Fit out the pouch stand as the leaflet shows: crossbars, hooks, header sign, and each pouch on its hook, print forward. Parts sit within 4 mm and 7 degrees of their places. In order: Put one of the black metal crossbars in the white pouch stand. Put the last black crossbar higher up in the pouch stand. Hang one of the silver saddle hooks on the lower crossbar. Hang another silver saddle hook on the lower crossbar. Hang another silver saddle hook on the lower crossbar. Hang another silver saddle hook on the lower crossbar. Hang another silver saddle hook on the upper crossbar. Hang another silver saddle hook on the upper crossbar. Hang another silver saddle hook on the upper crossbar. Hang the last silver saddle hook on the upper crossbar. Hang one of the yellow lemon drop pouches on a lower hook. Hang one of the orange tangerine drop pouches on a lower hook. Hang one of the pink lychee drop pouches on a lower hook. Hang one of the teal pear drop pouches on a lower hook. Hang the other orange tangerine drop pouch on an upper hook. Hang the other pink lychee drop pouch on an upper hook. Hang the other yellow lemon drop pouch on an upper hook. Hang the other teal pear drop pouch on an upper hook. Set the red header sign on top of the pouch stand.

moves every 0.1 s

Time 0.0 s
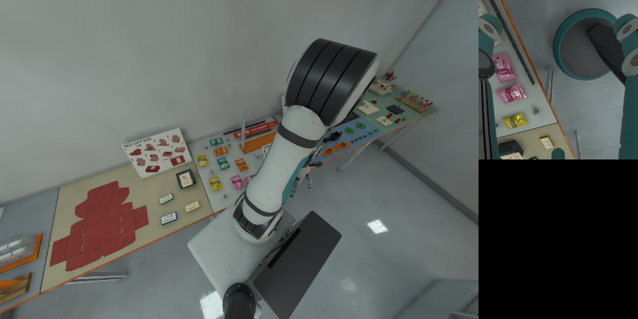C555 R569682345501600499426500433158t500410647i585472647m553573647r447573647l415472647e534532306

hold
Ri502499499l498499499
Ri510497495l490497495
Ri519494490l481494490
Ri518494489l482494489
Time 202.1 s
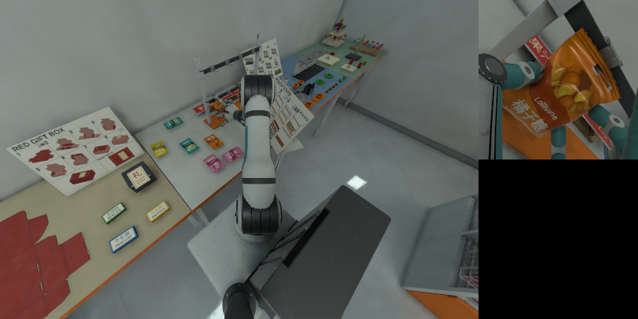C555 R473666466434524571573500568069t500458647i610465632m525535646r475535646l392465633e515570359

Rt500492500i502499498m505506500r495506500
Rt500489500i502499498m506508500r494508500l496499496
Rt500491500m505507500r495507500l497499497
hold
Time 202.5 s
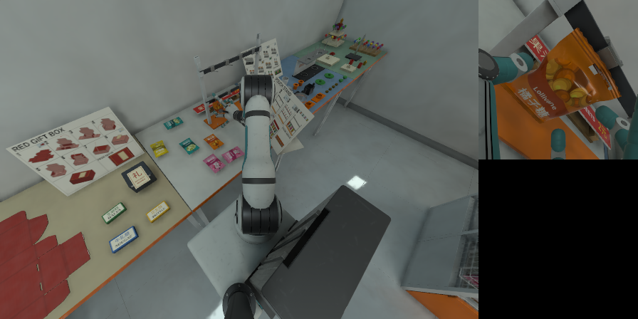C555 R473666466434524571573500568087t500448647i612464630m530542646r470542646l388464630e515570359

Ri501500499
hold
R501499498
R504498495
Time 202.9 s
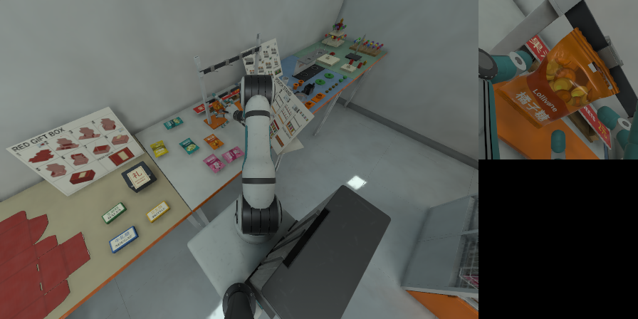C555 R473666466434524571573500568091t500446647i613464629m531544646r469543646l387463629e515570359

R508496490t500498500m501501500r499502500
R514494481500499498500t500497500m502502500r498503500
R518493472501496495500
R513496464502489486500
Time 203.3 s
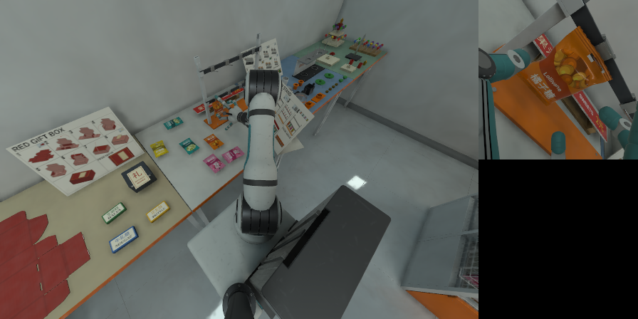C555 R479664457432528568570495571096t500443647i613464629m533545646r467546646l387463629e518565356

R503502459503481477500
R496505459505476472500
R494507462506475472500
R493507465507474473500
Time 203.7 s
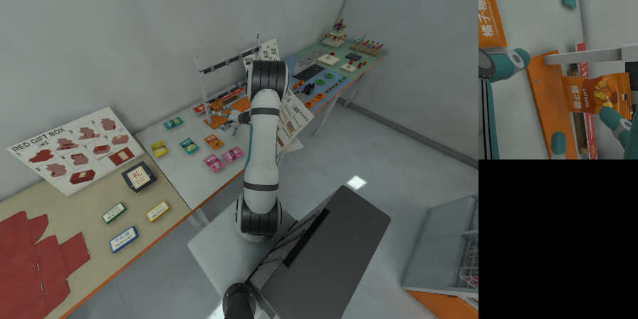C555 R478667440428551548535467588097t500443647i613464629m533545646r467546646l387463629e519556348

R493507466508473474500
R493507467508472474500
R492507467509472475500
R492506469509471477500
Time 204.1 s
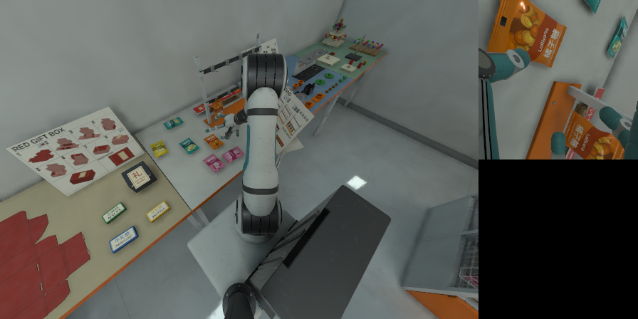C555 R475671427435569530490453588097t500443647i613464629m533545646r467546646l387463629e516550342

R492506469509470479500
R493506470509469480500
R493506470509469480500
R493506470509468482500
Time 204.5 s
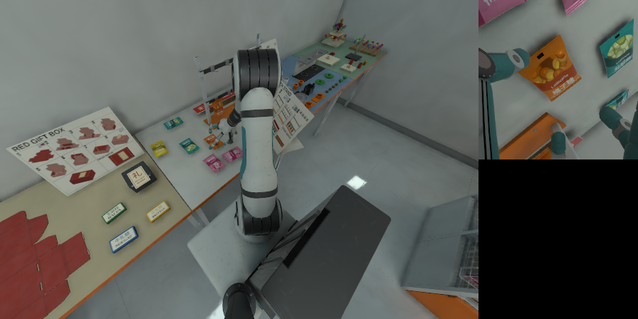C555 R472675412450586513435454560097t500443647i613464629m533545646r467546646l387463629e511546337

R494506471508468483500
R494506472507467484500
R494506472507467484500
R494506472507467485500
